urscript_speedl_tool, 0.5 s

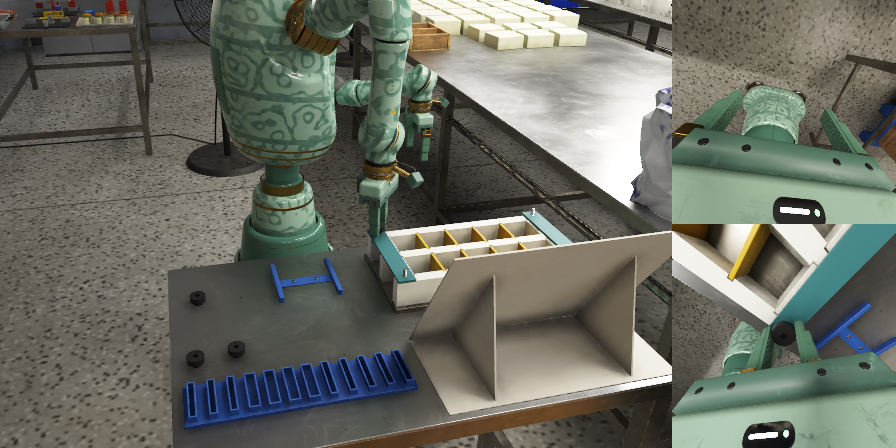R 93 655 1217, 0 100 1, -41 1 -91, 30. L 245 708 1802, 0 100 0, 24 0 -97, 110. Base. Camera 1545, 0 47 88, 100 -1 0

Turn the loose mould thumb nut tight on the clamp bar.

speedl(in_tool([0.002, -0.001, 0.001, -0.01, 0.00, 2.09]), a=5) # right
rq_move(207) # right
speedl(in_tool([0.000, 0.000, 0.000, 0.00, 0.00, 0.00]), a=5) # left
rq_move(0) # left
set_base([0.000, 0.000, 0.000])
